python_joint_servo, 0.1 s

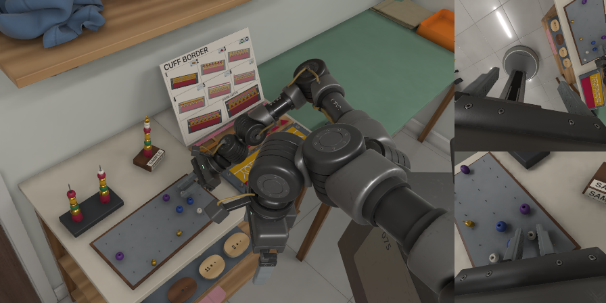R joints 26 84 -63 110 -10 -14 -100, 480 -490 33, 68 19 -71, 28 -96 0, 25. L joints 156 -7 -116 95 -41 61 -154, 383 -56 446, 0 0 -100, 0 -100 0, 110. Torso joints 754. Base. Camera 536 291 1060, -15 -67 -73, -99 9 12
right.servo_j([0.448, 1.466, -1.100, 1.918, -0.166, -0.248, -1.748])
right.gripper.move(0.025)
left.servo_j([2.714, -0.131, -2.024, 1.666, -0.712, 1.057, -2.690])
left.gripper.move(0.110)
torso.move(0.754)
base.move(0.000, 0.000, 0.000)

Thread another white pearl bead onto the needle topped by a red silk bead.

right.servo_j([0.441, 1.456, -1.104, 1.909, -0.155, -0.249, -1.756])
